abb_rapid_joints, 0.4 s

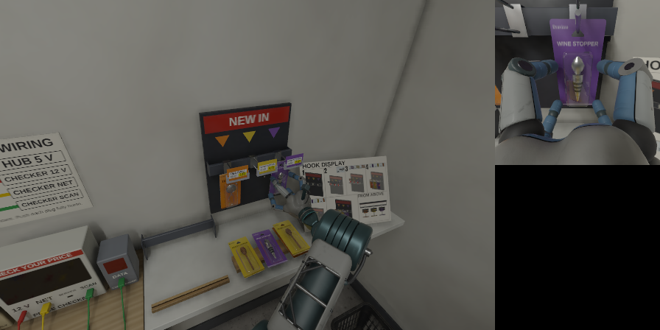R joints -48 89 53 95 -80 -23 79, 744 35 216, 91 41 7, 33 -63 -70, 96, tips 0 -58 157, 58 0 157, 0 58 157, -58 0 157. Torso joints 577. Base. Camera 32 164 725, 87 1 -50, 1 -100 0
MoveAbsJ [-48.2,89.3,52.7,94.9,-79.7,-23.0,78.6], vmax, fine, tool0;
g_MoveTo 96.1;
Set_thumb [0.0,-57.5,157.0];
Set_index [57.5,0.0,157.3];
Set_middle [0.0,57.5,157.3];
Set_ring [-58.1,0.0,157.2];
Set_torso [577.4];
Set_base [0.0,0.0,0.0];

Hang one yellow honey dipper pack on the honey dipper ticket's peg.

MoveAbsJ [-49.0,97.8,36.8,107.5,-70.7,-7.1,83.7], vmax, fine, tool0;
g_MoveTo 75.3;
Set_thumb [0.0,-46.9,157.0];
Set_index [43.1,0.0,156.3];
Set_middle [0.0,43.2,156.3];
Set_ring [-43.7,0.0,156.2];
Set_base [0.2,0.0,0.0];
